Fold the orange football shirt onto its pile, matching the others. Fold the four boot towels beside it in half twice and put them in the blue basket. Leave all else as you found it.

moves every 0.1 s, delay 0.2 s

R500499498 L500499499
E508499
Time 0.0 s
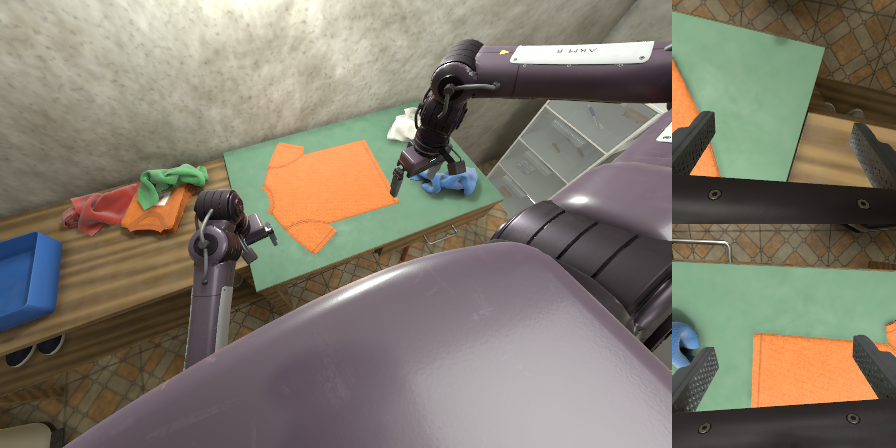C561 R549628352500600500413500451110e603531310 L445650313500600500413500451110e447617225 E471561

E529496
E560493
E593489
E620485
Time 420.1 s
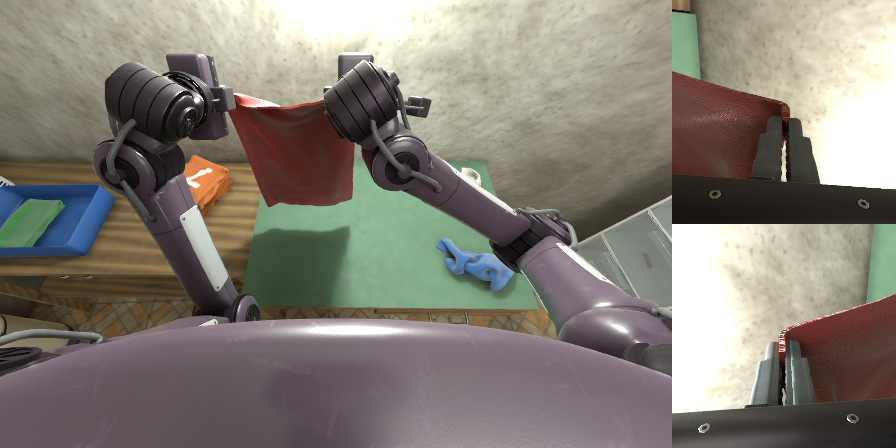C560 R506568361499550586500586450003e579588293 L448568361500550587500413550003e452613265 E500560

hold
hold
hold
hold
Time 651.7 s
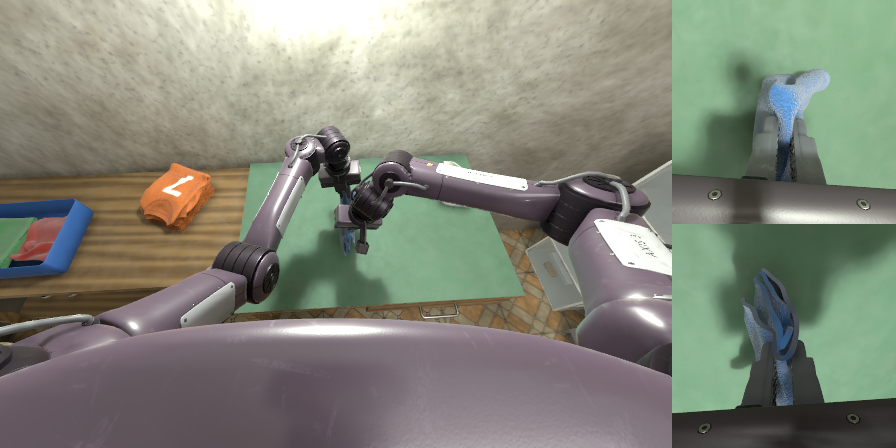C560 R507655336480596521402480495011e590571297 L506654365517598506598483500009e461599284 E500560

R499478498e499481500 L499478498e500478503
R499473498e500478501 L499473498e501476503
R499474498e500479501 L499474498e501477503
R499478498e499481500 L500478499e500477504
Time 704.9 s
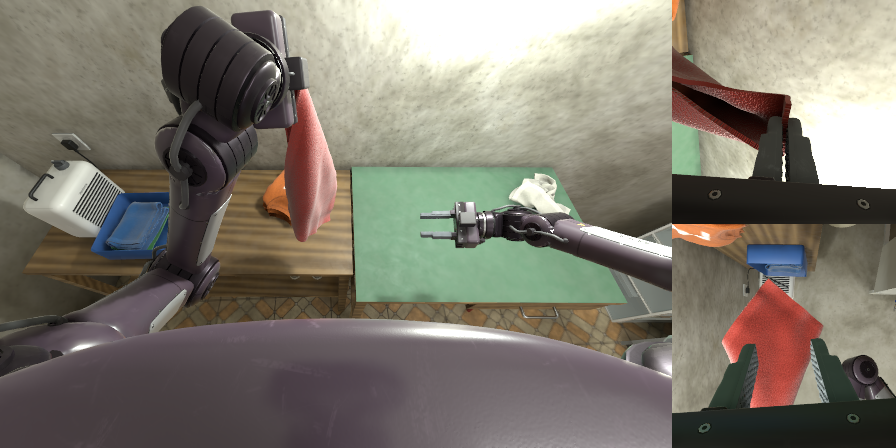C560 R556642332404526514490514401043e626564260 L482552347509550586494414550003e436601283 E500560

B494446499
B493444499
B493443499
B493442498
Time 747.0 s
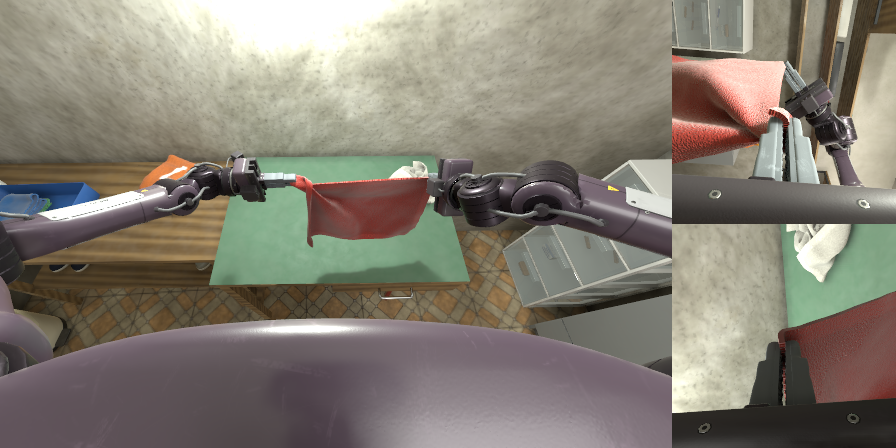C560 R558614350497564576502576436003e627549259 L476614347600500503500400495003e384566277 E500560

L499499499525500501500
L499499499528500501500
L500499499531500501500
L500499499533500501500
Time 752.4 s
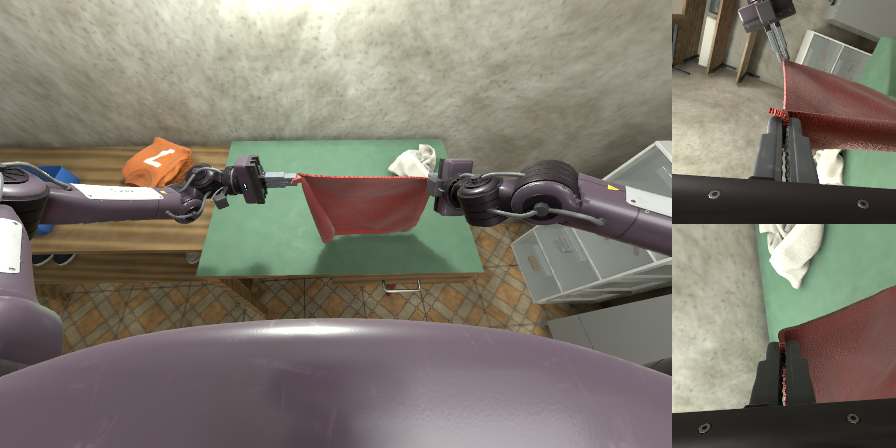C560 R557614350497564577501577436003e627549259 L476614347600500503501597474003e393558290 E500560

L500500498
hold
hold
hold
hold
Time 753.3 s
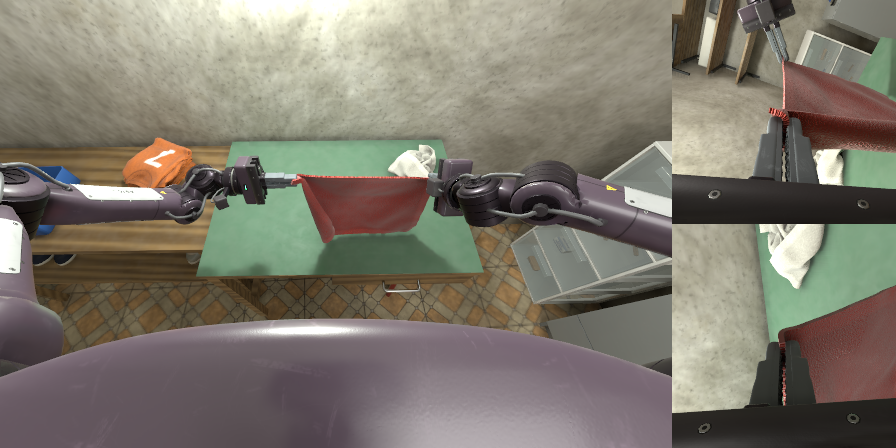C560 R557614350497564576501577436003e627549259 L476614347600500503501597474003e393558290 E500560

R503503489497500500500 L502501492498500503500
R504505486497500499500 L502501490498500504500
R504506485497500499500 L502502489498500504500
R504507485496500500500 L502503488497500504500e496492497
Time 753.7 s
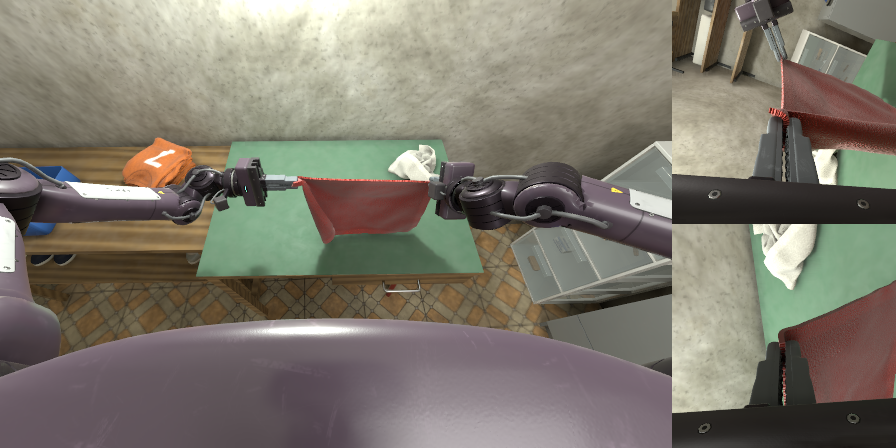C560 R559616345498567574502574433003e628549257 L476615344600504503496596471003e392554290 E500560

R505507486495500500500 L503504488496499504500e494491496
R505508487495500499500 L503505488496499505500e496490497
R504509489495500499500 L502507489496500505500
R503512492495500500500 L502508490496500505500
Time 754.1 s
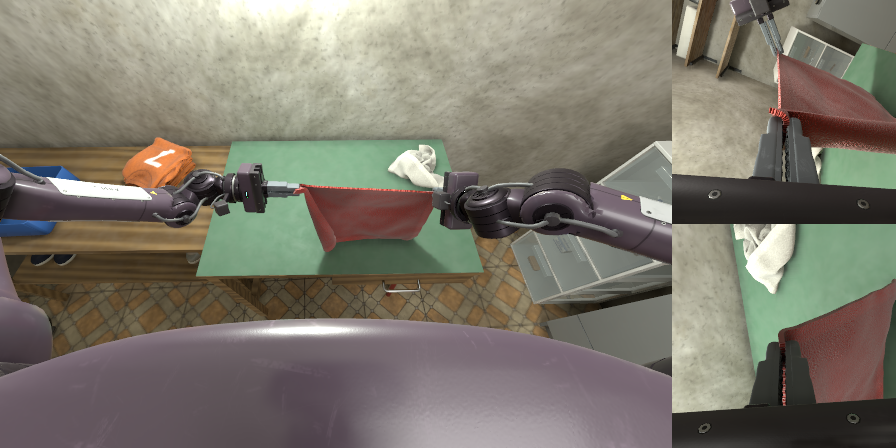C560 R561619340498572569502569428003e628548255 L478617340599511503491593465003e390549289 E500560

R503513496494500500500 L503508491496500506500
R502515498494500500500 L503509493495499506500
R502516499494500500500 L502510495495499506500
R502519498494500499500 L501513497496499507500
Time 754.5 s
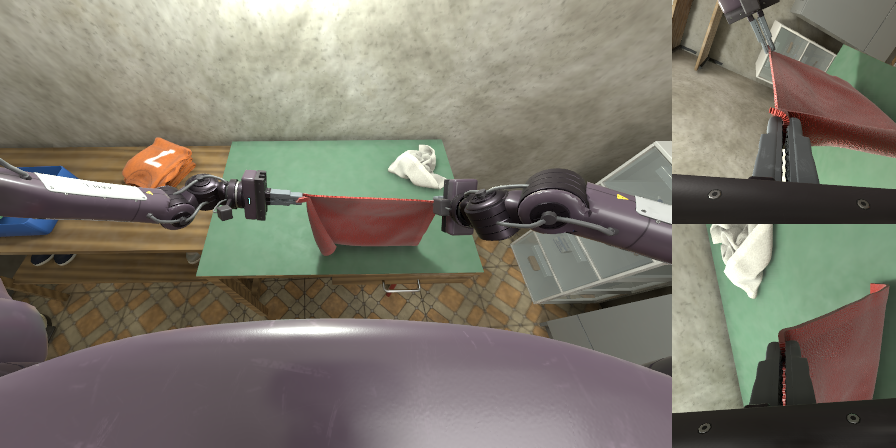C560 R562625339498577564502564423003e628549257 L479620337598518503485590459003e389546289 E500560

R502520498494500499500 L502515498496499507500
R502522498494500500500 L502518499496499508500
R502523499493500500500 L502521499496499508500
R502523499493500500500 L502524499497499508500
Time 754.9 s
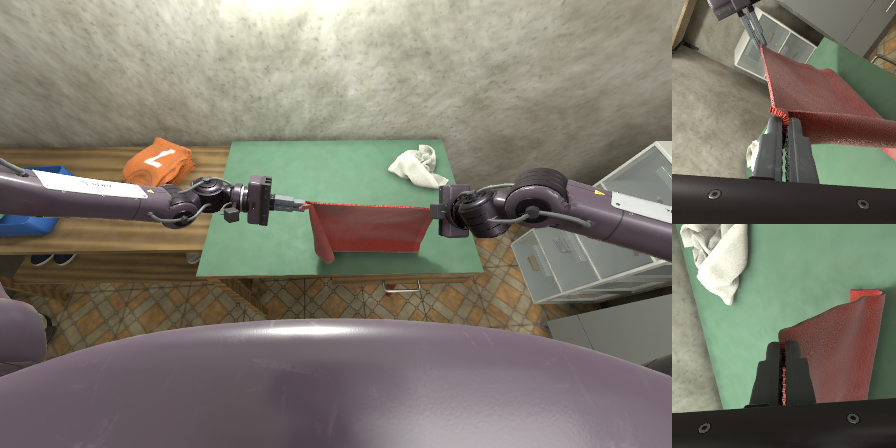C560 R563635338498583555503555417003e626551261 L480629336595530503475585453003e390545290 E500560

R502523499493500499500 L502527499496498508500
R501522499493500499500e494504517 L503527499496498508500
R501520500494500500500 L502526499496499508500
R502518501494500500500 L502525499496499508500
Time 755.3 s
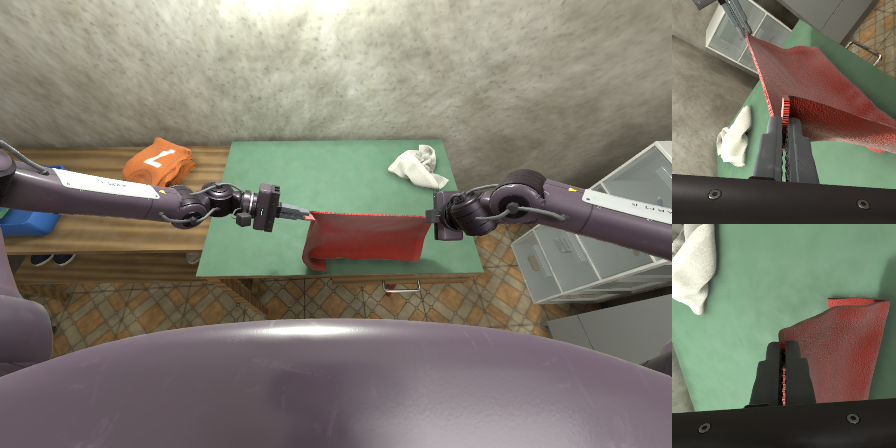C560 R563645338499588547503547412003e624554267 L481639336592539503468579448003e394547293 E500560

R502516502494500500500 L502523499496498508500
R501513506495500500500 L501520501497499509500
R500512510495500500500 L501517504499500509500
R499512514495500500500 L501515510500500508500e508506505
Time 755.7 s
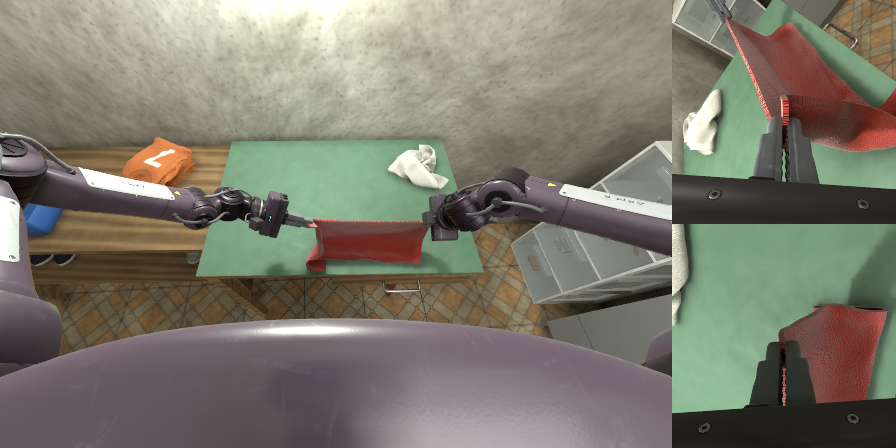C560 R564653341499592538503538408003e621556272 L482650337585552502458571443003e398549296 E500560

R499511517495500499500 L500514515499500508500e509510505
R498511519495500499500 L498513519499499508500
R498510519496500500500 L498512520500500508500
R499510518496500500500 L499511521500500508500
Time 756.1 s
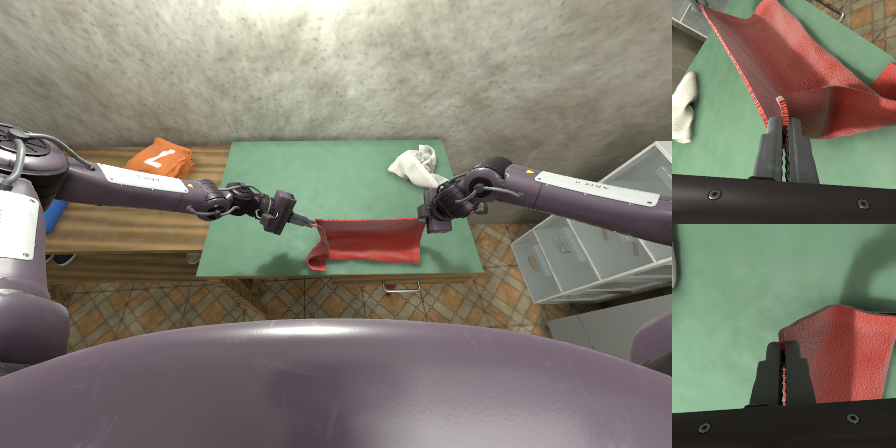C560 R564659349499595531503531405003e615559280 L482657344579562502451565442003e403552299 E500560

R499511517496500500500 L499511521500500508500
R499511515496500500500 L499512518500500507500
R499511513496500500500 L499513515500500507500
R499511511496500499500 L499513513501500506500
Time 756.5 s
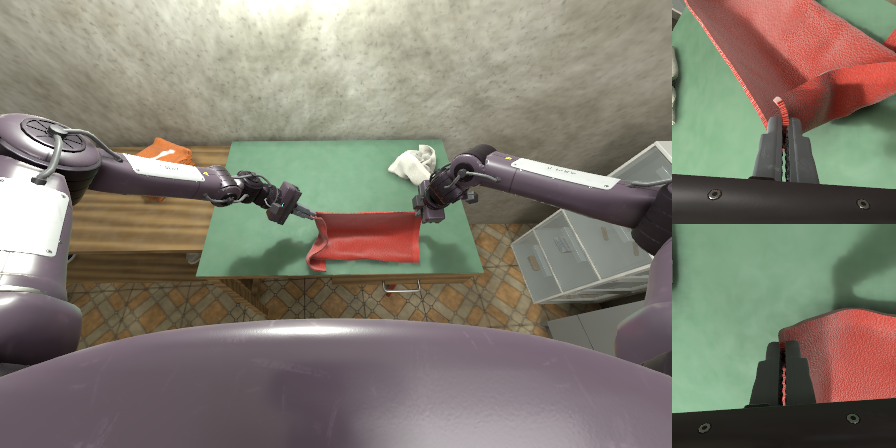C560 R563664357499597525503525403003e608562287 L482663353572570501444559442003e410554303 E500560

R500512510496500499500 L499513512501501505500
R500511510496500500500 L499513511501501505500
R499511510496500500500 L499513511500500505500
R499511509496500500500 L499513510500500505500
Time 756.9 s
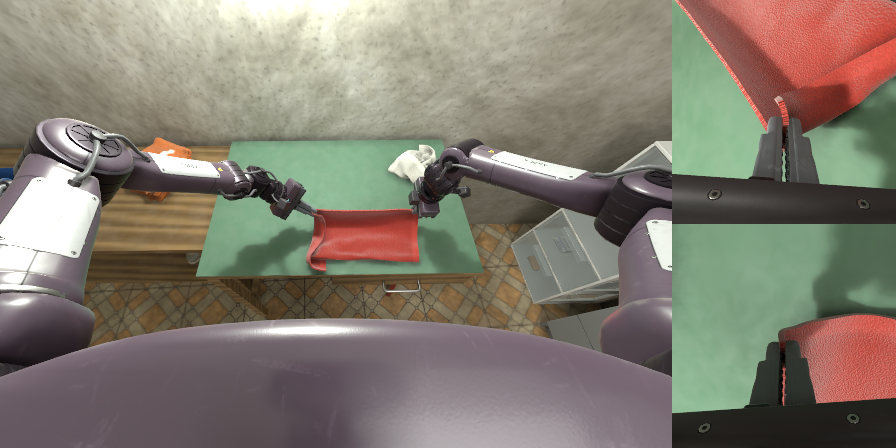C560 R563669361499598519503519402003e600565293 L482668358567574501439556444003e417558305 E500560

R500511508496500500500 L499512509501501504500
R500510508497500499500 L499511508501501504500
R499509507497500499500 L499512507500500504500
R499508506497500500500 L499511507500500503500
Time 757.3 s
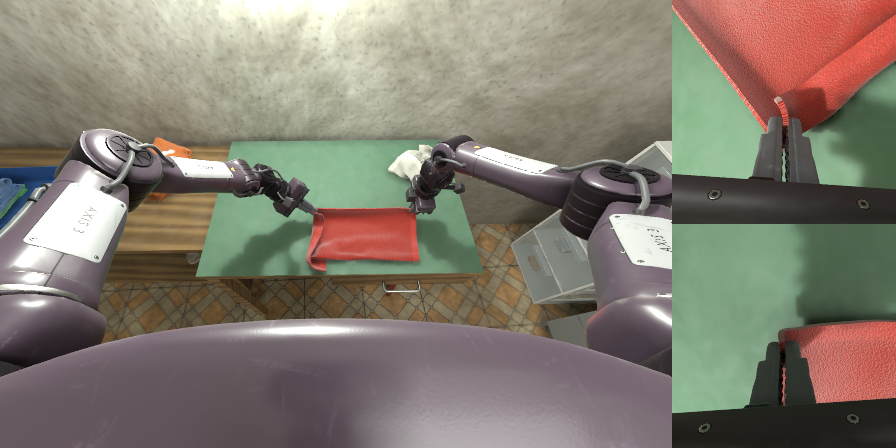C560 R563674365500599514503514401003e592568297 L481674363562578501435552444003e424563306 E500560

R500508506498500500500 L499510506501501503500
R500508505498500500500 L499509505501501503500
R500506503498500500500 L500507504500500503500
R500503501 L500504501
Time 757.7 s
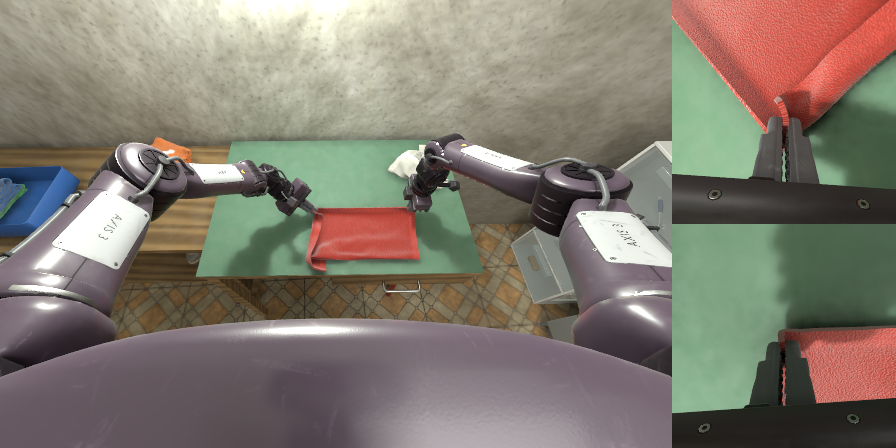C560 R563678369500600510503510401003e583570301 L481679366559581501433549445003e430568305 E500560

hold
hold
hold
hold
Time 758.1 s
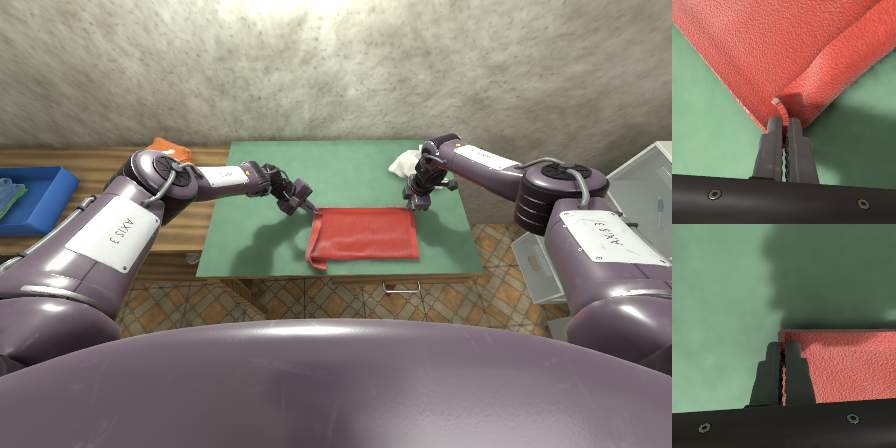C560 R563679370500600509503509400003e580571301 L481681367557582501432548445003e431570305 E500560

hold
R499498498
L499498498
hold
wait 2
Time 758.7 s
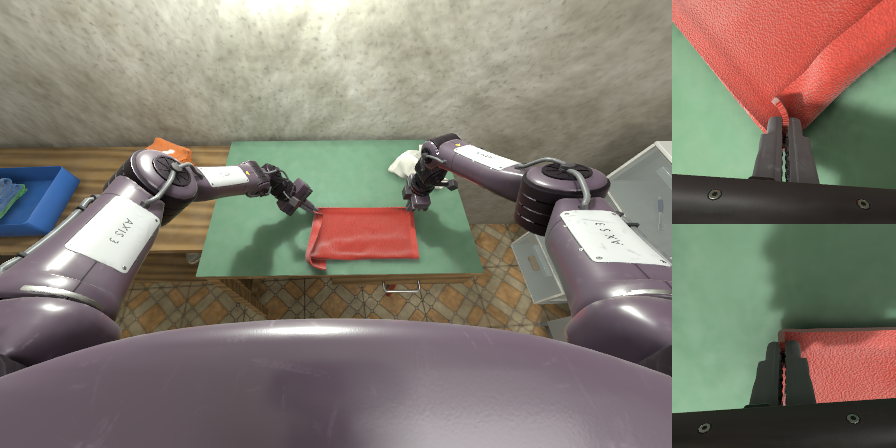C560 R563679370500600509503509400003e580571301 L481680367557582501432548445003e431570305 E500560

hold
L498498498500500500510
L496497498500500500516
L494497498
L493497498500500500516
L494497498
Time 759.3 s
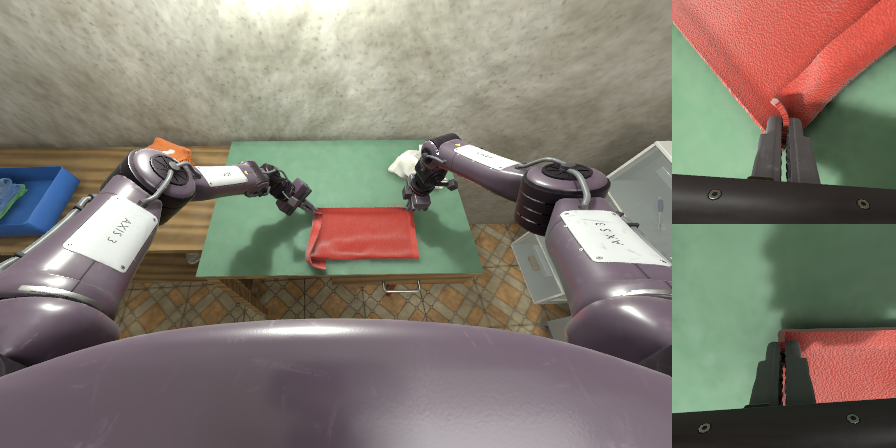C560 R563679370500600509503509400003e580571301 L480680367557582501432548445019e430569305 E500560

L495497498
L494498498
L492498498
L491499497
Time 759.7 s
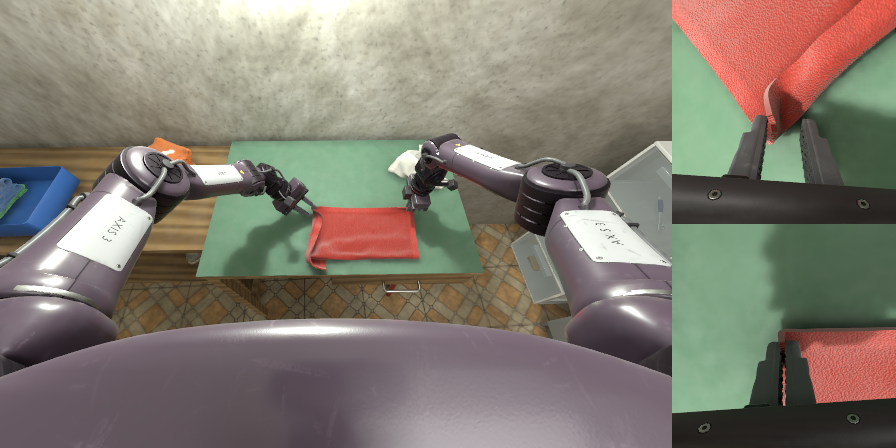C560 R563679370500600509503509400003e580571301 L477680367558582501432548445026e428568305 E500560

L491499497501500500504
L492499497
L492497498
L493492498
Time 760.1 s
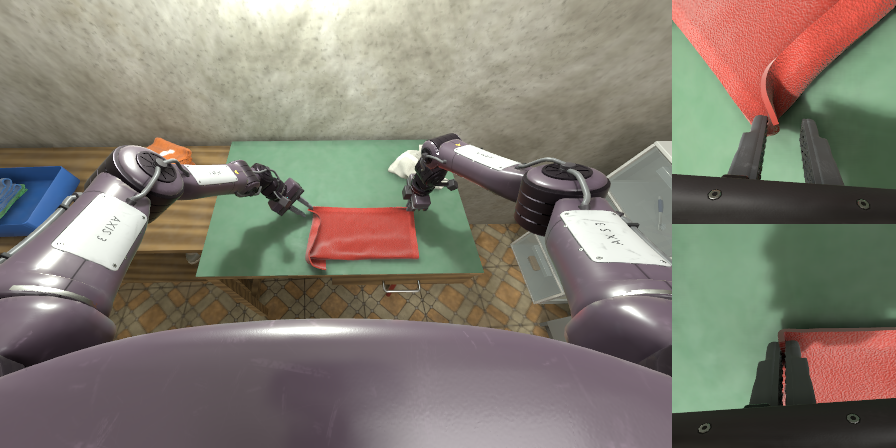C560 R563679370500600509503509400003e581571301 L474680366558582502432549445026e426568305 E500560

L494486498
L495483498
L495483498
L496484498
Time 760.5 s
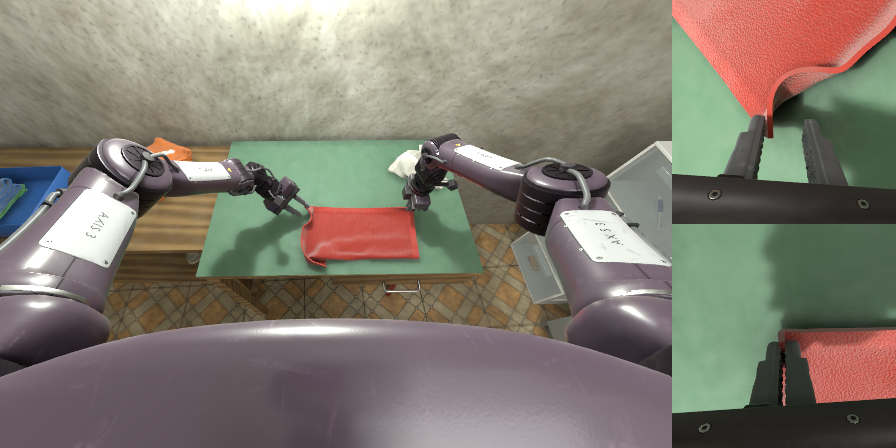C560 R563679370500600509503509400003e581571301 L471676366558582502432549445030e422562305 E500560

L496485499499500500500
L498490499496494501500
L501495498492488502500
L501498498489485502500
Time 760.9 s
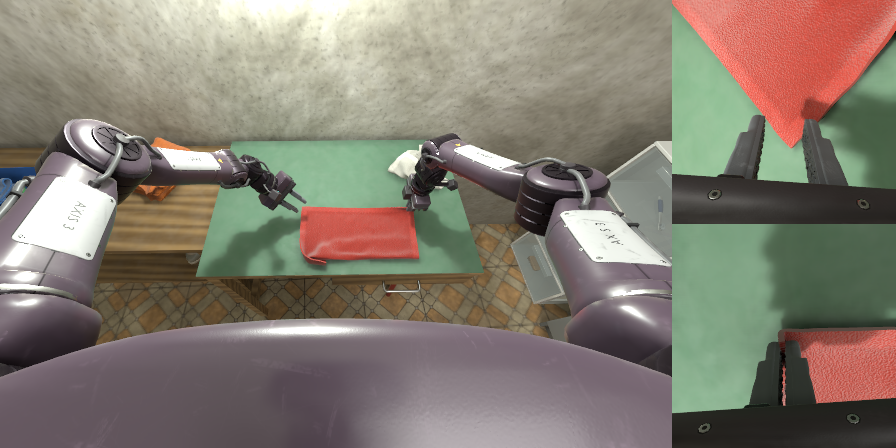C560 R563679370500600509503509400003e581571301 L469669366557582502434547441030e420556306 E500560

L501499499489482503500
L501499499488480503500e500505499
L501498499487479503500
L501499499487477504500e501508499
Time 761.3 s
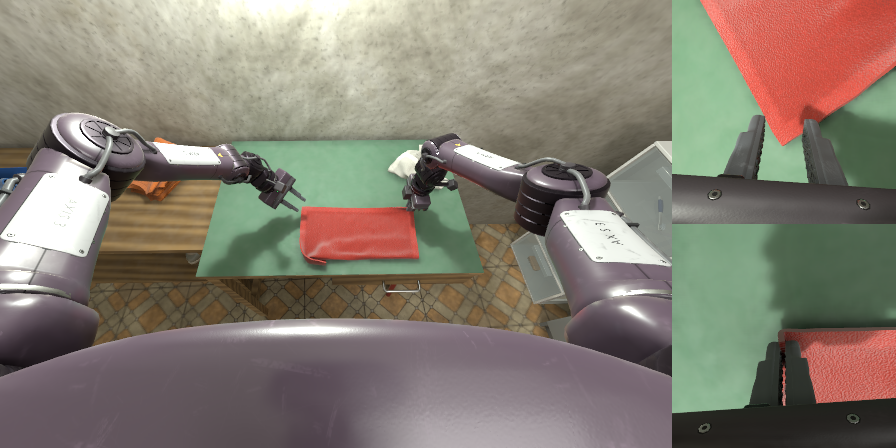C560 R563679370500600509503509400003e581571301 L470669366553585502448535422030e419556306 E500560

L502498498487475504500
L501498497486474504500
L502498498486473504500
L502499499486471504500
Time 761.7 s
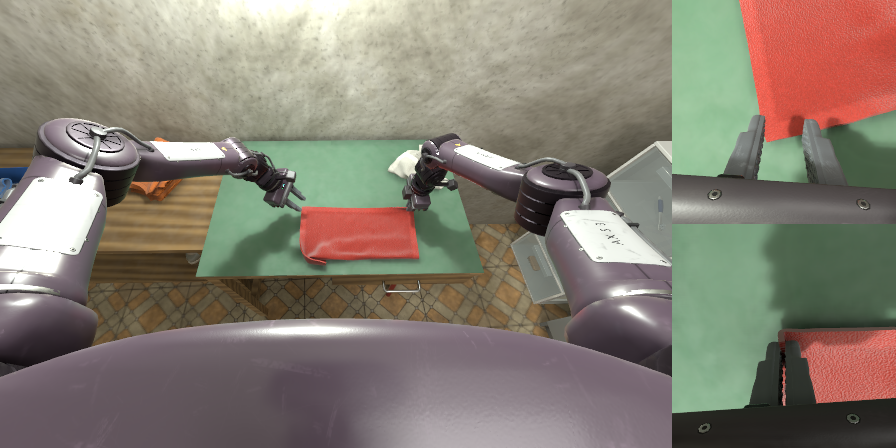C560 R563679370500600509503509400003e581571301 L470669366548588503480514403030e418557305 E500560

L502499499486469503500
L502498498487468503500
L502498498487468504500
L502498498487467504500
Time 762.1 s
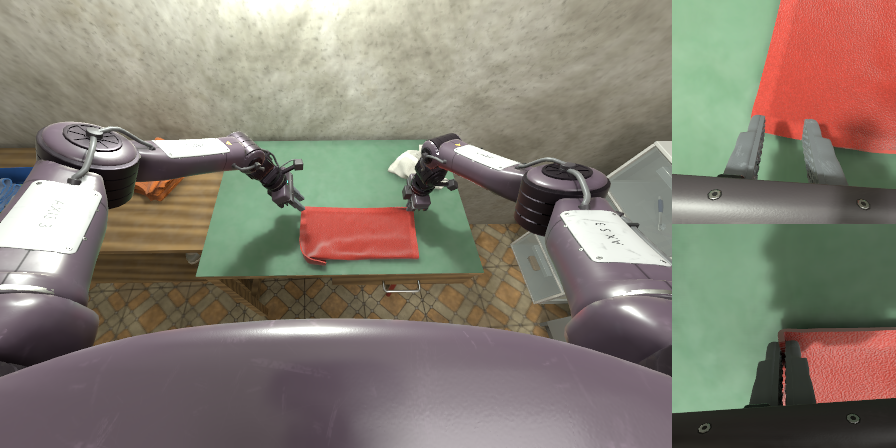C560 R563679370500600509503509400003e580571301 L471668366541591504525493403030e418559305 E500560

L502499499487466504500
L502499499488465504500
L502498498489465503500
L502498497490464503500
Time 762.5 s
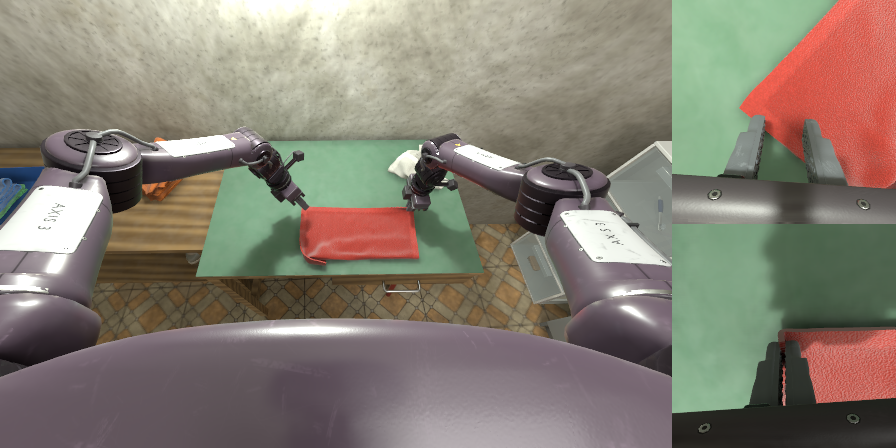C560 R563679370500600509503509400003e581571301 L472668366533594505570479431030e420561305 E500560

L502498498490464503500
L502498498491464503500
L502498499492464503500
L502499499493464503500
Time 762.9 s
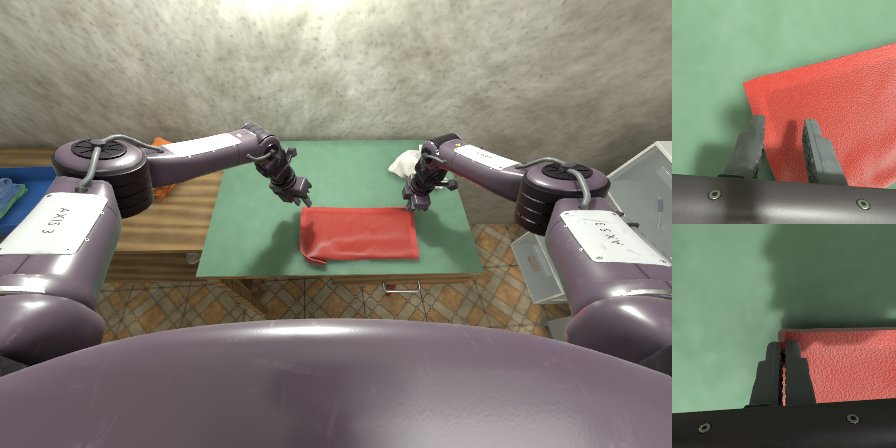C560 R563679370500600509503509400003e581571301 L473668365526596506595476482030e421565304 E500560

L502499498493465503500
L502498498494466503500
L501498498495466502500
L502498499497467502500
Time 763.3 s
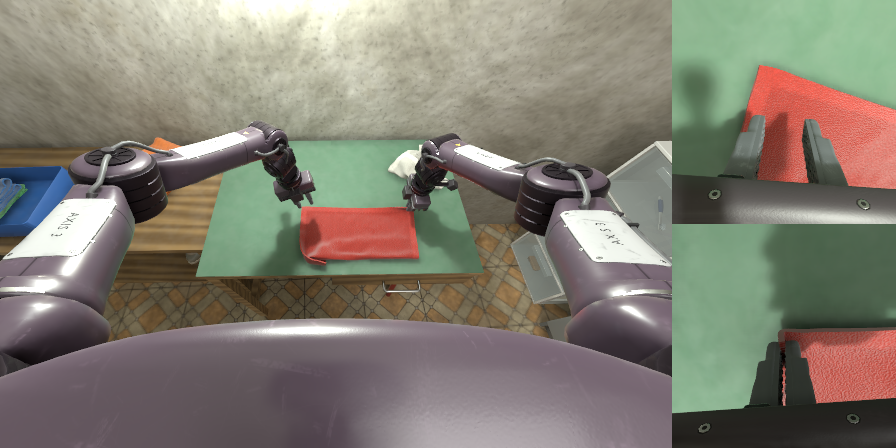C560 R563679370500600509503509400003e580571301 L474667365516598507589482542030e424568304 E500560

L502499498497468502500
L501498498497469502500
L501498499498470502500
L502499498499472501500
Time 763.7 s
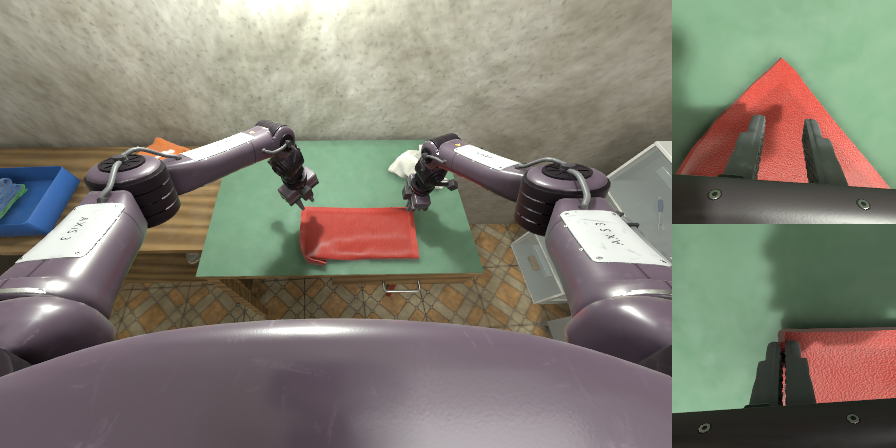C560 R563679370500600509503509400003e580571301 L475667365509599509558488580030e427571304 E500560

L501499498499474501500e511501502
L500499498499476501500
L501498499500478501500
L501499498500480501500
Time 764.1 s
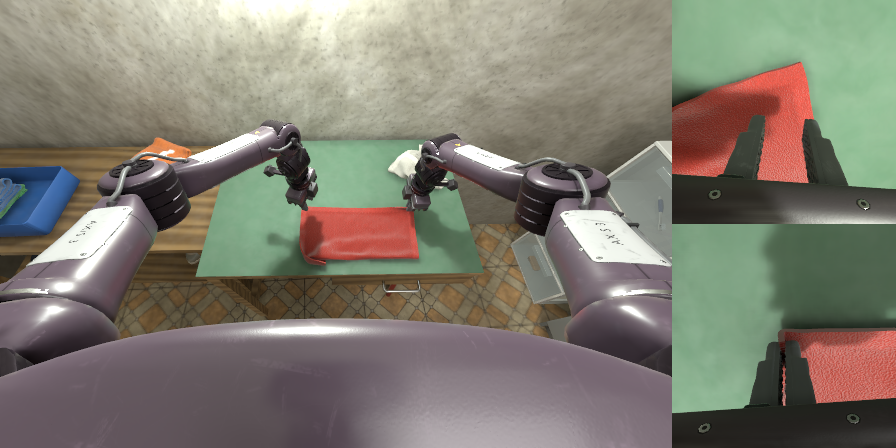C560 R563679370500600509503509400003e580571301 L476667365504599510522490597030e429572304 E500560

L500499498500483501500
L500499498500490501500
hold
hold
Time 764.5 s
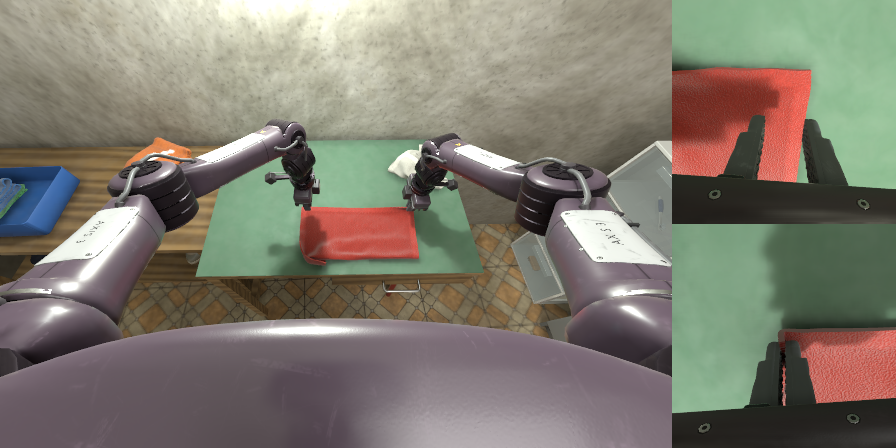C560 R563679370500600509503509400003e580571301 L476666365500599510499490599030e432573304 E500560

hold
hold
hold
Le504505498
Le503513494
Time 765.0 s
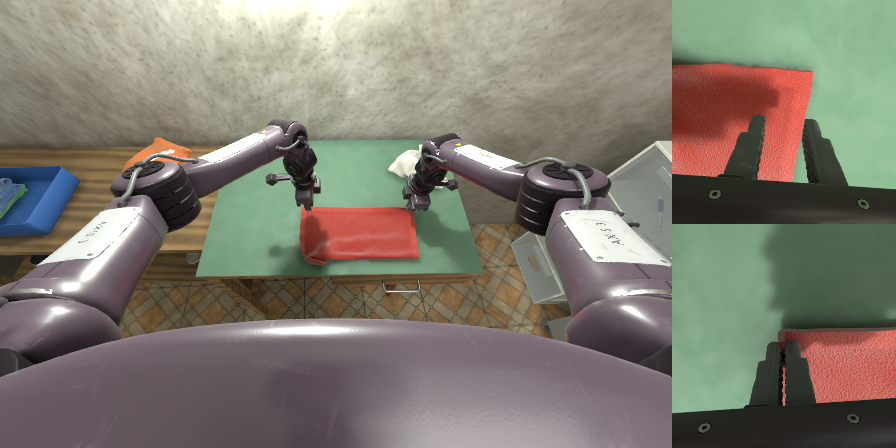C560 R563679370500600509503509400003e580571301 L476666365499600510498490599030e432573304 E500560

Le504517492
Le505522489
Le506519490
Le507515492
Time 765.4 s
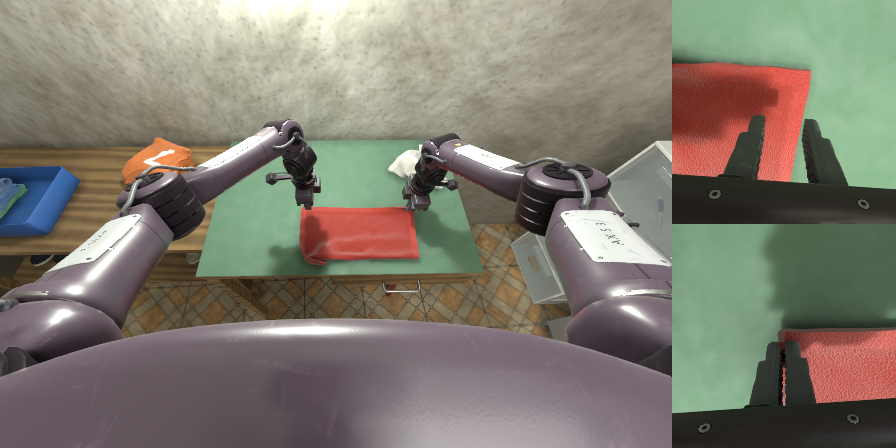C560 R563679370500600509503509400003e581571301 L476666365500599510498490599030e432580301 E500560

Le508514492
Le508514491
Le508514491
Le508514490
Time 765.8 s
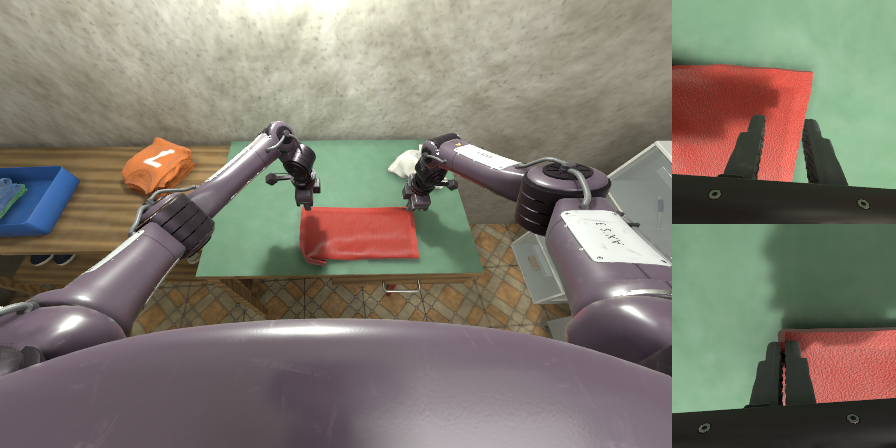C560 R563679370500600509503509400003e580571301 L476667365500600510498490599030e434587296 E500560

Le509514490
Le509513490
Le509513489
Le509512489
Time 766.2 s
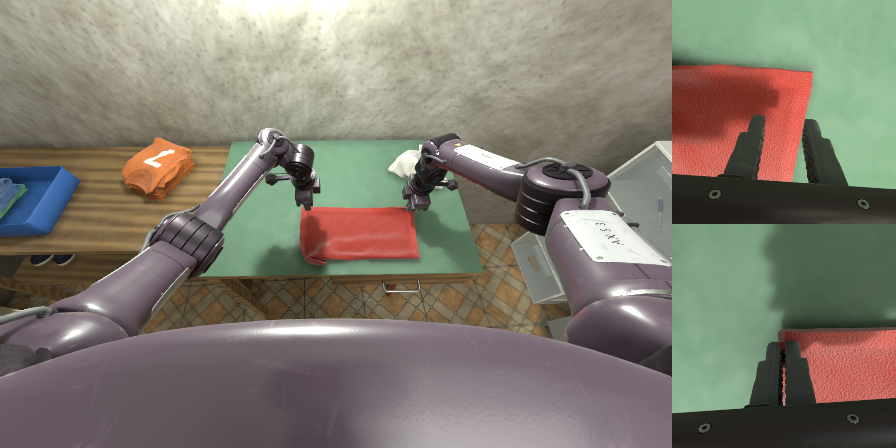C560 R563679370500600509503509400003e580571301 L476666365500600510498490599030e437594291 E500560

Le510512488
Le509511488
Le509510489
Le508509489
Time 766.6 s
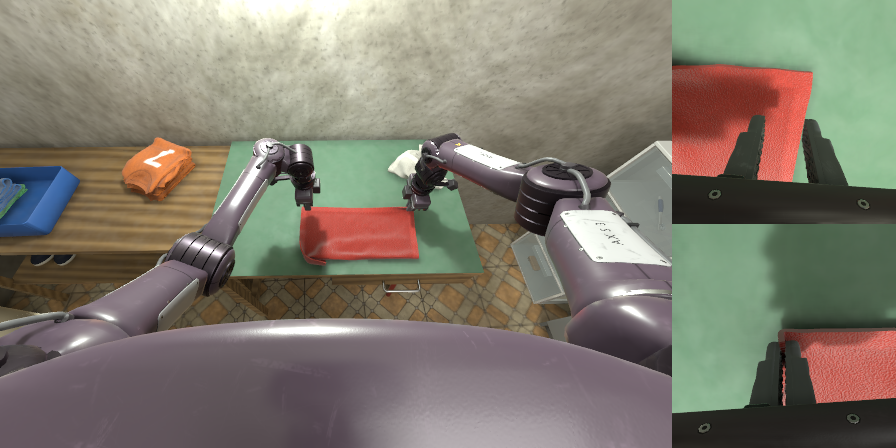C560 R563679370500600509503509400003e580571301 L476667365500600510498490599030e441600285 E500560

Le508508489
L499499499e507507491
L498501501500500500500e504502498
L496503503499499500500e501495507
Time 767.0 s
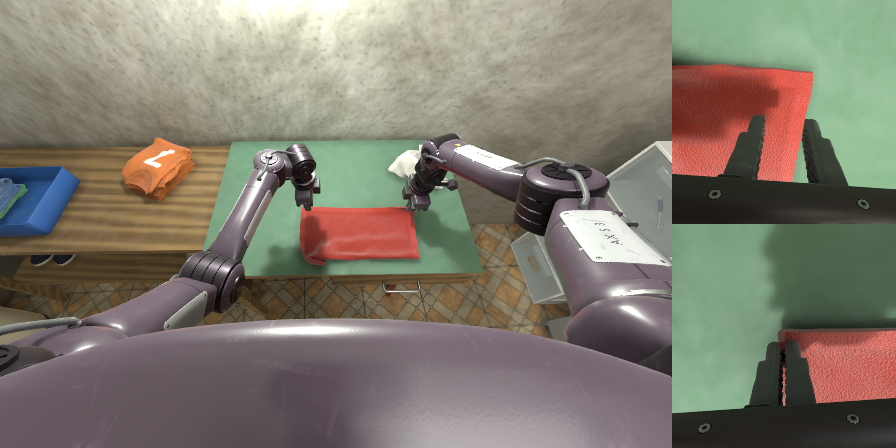C560 R563679370500600509503509400003e580571301 L476666365500600510498490599030e445605279 E500560

L495504506498500500500
L493505507498500500500
L493507506498500499500
L493508505497500499500
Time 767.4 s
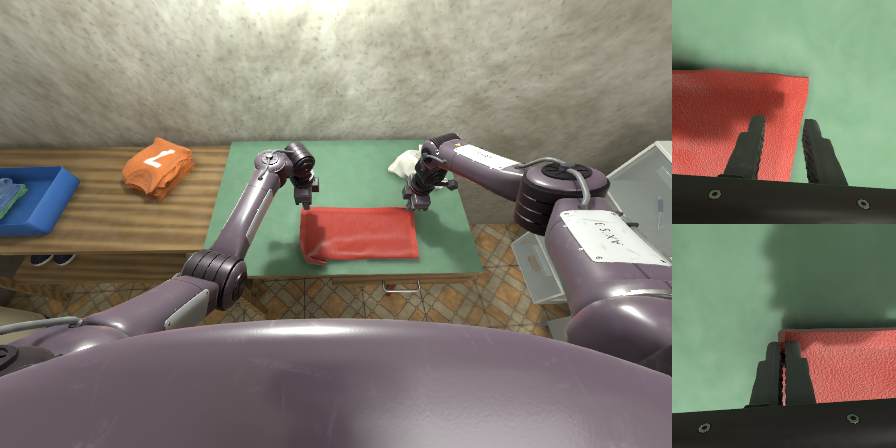C560 R563679370500600509503509400003e580571301 L474669368500600507497493600030e445603283 E500560

L494508505497500500500
L495509504497500500500
L496510502497499500500
L498510500497499500500
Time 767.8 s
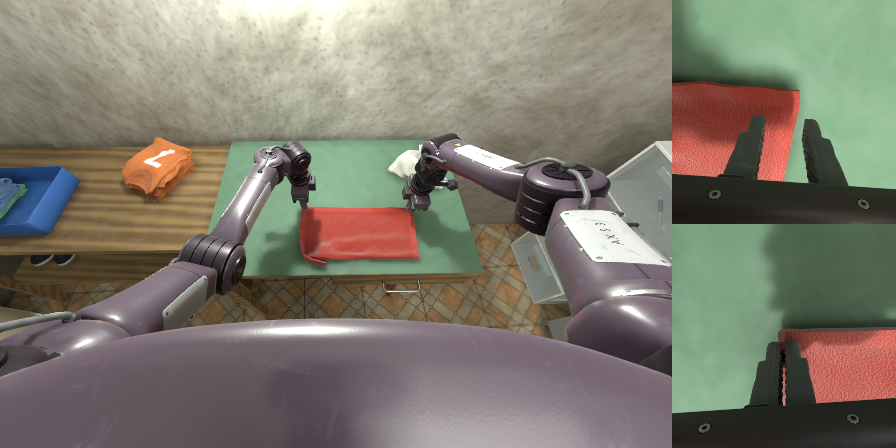C560 R563679370500600509503509400003e580571301 L472673371500600502497498600030e446597288 E500560

L499510499498500500500
L499510498
L499510498
L499510497
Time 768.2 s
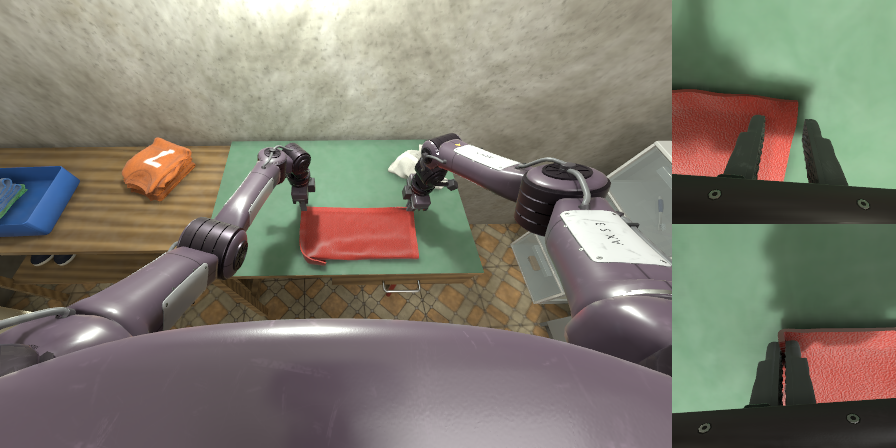C560 R563679370500600509503509400003e580571301 L471679371500600498497502600030e447593292 E500560

L499508498
L499506498
L499503497
hold
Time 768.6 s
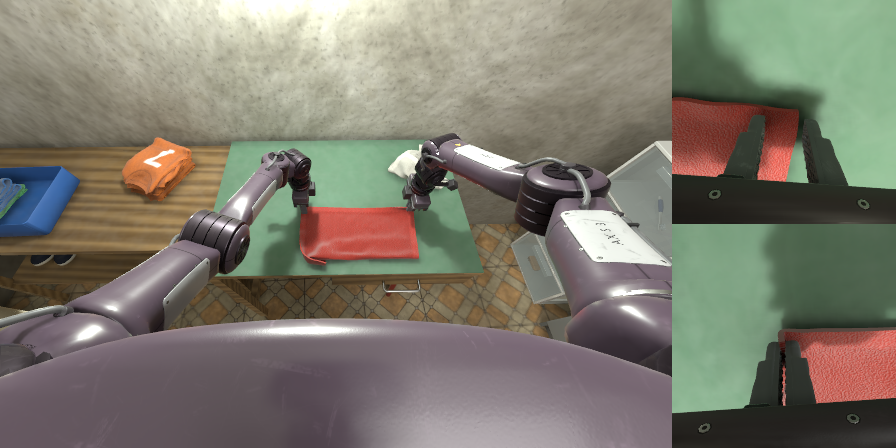C560 R563679370500600509503509400003e580571301 L471683372500600498497502600030e449590294 E500560

hold
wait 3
L499497496
hold
hold
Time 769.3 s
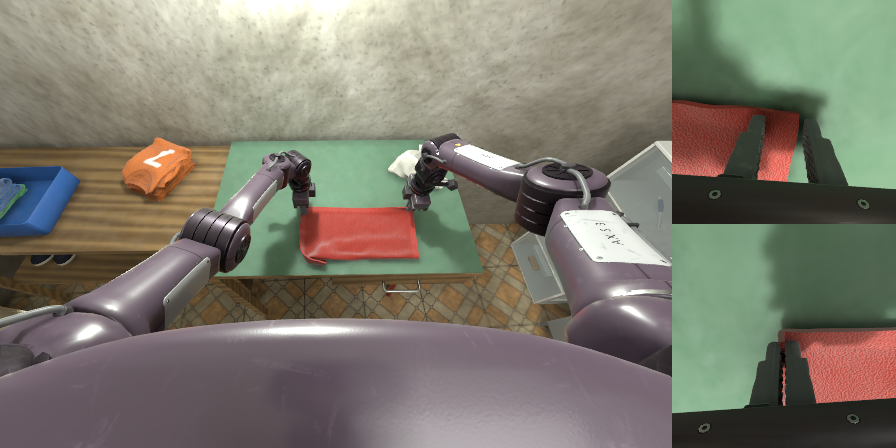C560 R563679370500600509503509400003e580571301 L471683372500600499497501600030e448591294 E500560

hold
L499499497
L499500497
L500502497
L500503497
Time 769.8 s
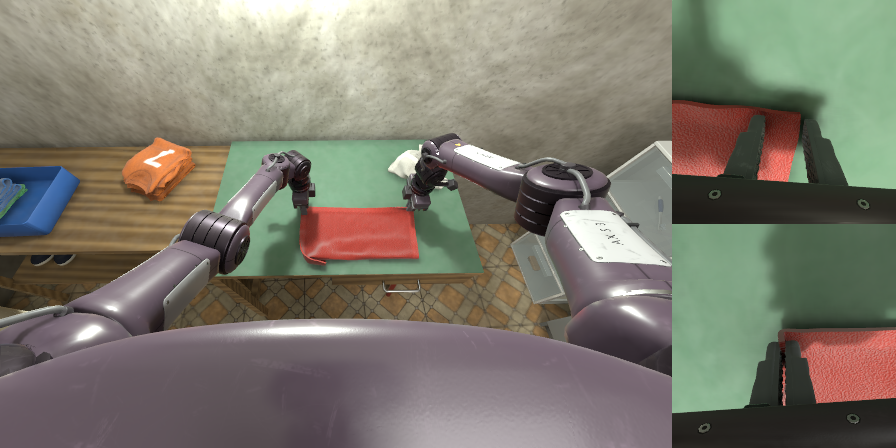C560 R563679370500600509503509400003e580571301 L471683371500600499497501600030e448591294 E500560

L499502497
L499502497
L499503496500500500494
hold
